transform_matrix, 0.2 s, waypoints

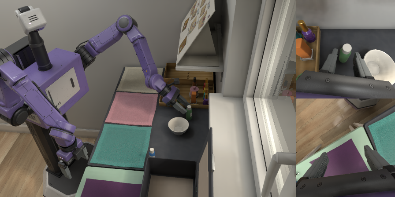R 427 -285 889, 0 0 -100, 0 100 0, 94. L 660 272 830, 79 7 -61, 9 -100 0, 42. Base. Camera 1075 -710 1829, -41 63 -66, 87 49 -7
right matrix: -1.000 0.000 0.001 0.427 0.000 1.000 0.000 -0.285 -0.001 0.000 -1.000 0.889; gripper: 0.094
left matrix: 0.611 0.093 0.786 0.660 0.060 -0.996 0.071 0.272 0.789 0.004 -0.614 0.830; gripper: 0.042
base: 0.000 0.000 0.000

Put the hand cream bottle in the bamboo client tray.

right matrix: -1.000 0.000 0.000 0.427 0.000 1.000 0.000 -0.284 0.000 0.000 -1.000 0.889
left matrix: 0.610 0.094 0.787 0.674 0.061 -0.996 0.071 0.274 0.790 0.005 -0.613 0.824
